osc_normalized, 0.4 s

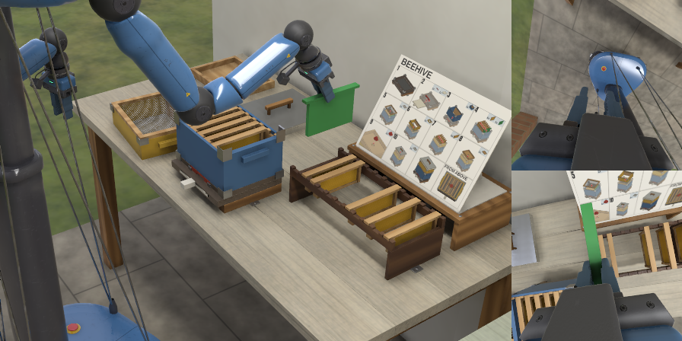R 623 -408 354, 45 -12 -89, -27 -96 0, 19. L 216 228 236, 0 1 -100, 0 -100 -1, 32. Base. Camera -1008 -1525 1381, 64 54 -54, 65 -76 1

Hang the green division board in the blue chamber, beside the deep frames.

[0.001, 0.002, 0.000, 0.000, 0.000, 0.000, 1.00, 0.000, 0.000, 0.000, 0.000, 0.000, 0.000, 0.32, 0.118, 0.425, -0.004]
